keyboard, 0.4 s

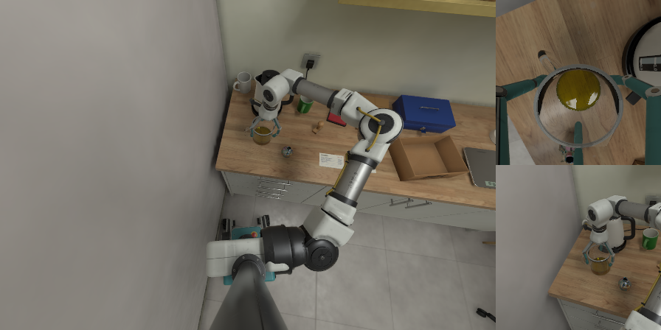R 73 831 513, -8 100 4, 85 5 52, 113, tips 0 -64 200, 54 31 200, -54 31 200. Camera 916, 0 93 36, 100 0 0

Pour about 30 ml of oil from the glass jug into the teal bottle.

> x25 thumb 0 8 0 index -6 -4 0 middle 1 0 0
